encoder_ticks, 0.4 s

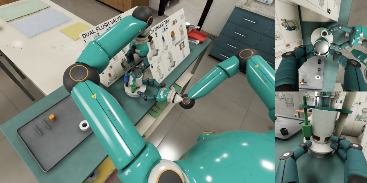R joints 114 38 -112 117 160 60 25, 521 111 45, 70 68 -22, 72 -68 15, 50, tips 0 -34 145, 12 33 147, -12 33 147. L joints 121 57 -74 83 -77 99 -93, 556 142 177, 3 1 -100, -85 -53 -3, 41, tips 0 30 145, 12 -28 147, -12 -28 147. Torso joints 408. Base. Camera 74 313 666, 56 -22 -80, -28 -96 6
3340,2481,770,3376,3869,2729,2332,50,0,-34,145,12,33,147,-12,33,147,3430,2691,1202,2996,1172,3172,989,41,0,30,145,12,-28,147,-12,-28,147,408,0,0,2048

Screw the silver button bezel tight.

3337,2478,766,3370,3872,2719,2334,52,0,-37,146,12,33,147,-12,31,147,3430,2689,1201,2990,1175,3176,985,55,0,37,145,12,-36,146,-12,-36,146,408,0,0,2048
